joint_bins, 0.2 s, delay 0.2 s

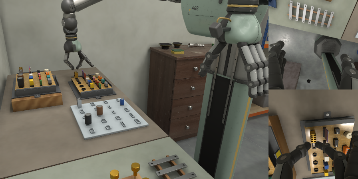R joints 100 68 -124 78 -70 10 -71, 478 -558 93, -5 1 -100, -99 15 5, 8, tips 0 -14 144, 23 90 139, 0 11 146, -23 90 140. L joints 141 59 -134 131 -76 19 -115, 399 311 273, 0 1 -100, 0 -100 -1, 126, tips 0 76 145, 23 -74 147, 0 -74 147, -23 -74 147. Torso joints 792. Base. Camera 860 598 433, -52 -77 -37, -84 55 3

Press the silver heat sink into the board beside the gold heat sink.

126 118 136 142 124 125 151 66 128 128 128 128 130 127 128 127 128 128 128 128 128 128 128 128 128 128 128 255 128 128 128 128 128 128 128 128 128 128 128 128 128 128 128 128
